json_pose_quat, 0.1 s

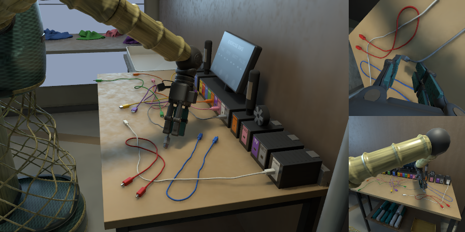R 695 -517 51, -23 -38 -90, 49 75 -44, 40. Base. Camera 564 -1401 523, 13 89 -43, 99 -13 2
{"arm": {"position": [0.695, -0.517, 0.051], "rotation": [0.061, -0.275, -0.934, 0.219], "gripper": 0.040}, "base": [0.000, 0.000, 0.000]}

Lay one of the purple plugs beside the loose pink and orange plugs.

{"arm": {"position": [0.691, -0.485, 0.081], "rotation": [0.049, -0.345, -0.927, 0.141], "gripper": 0.042}}
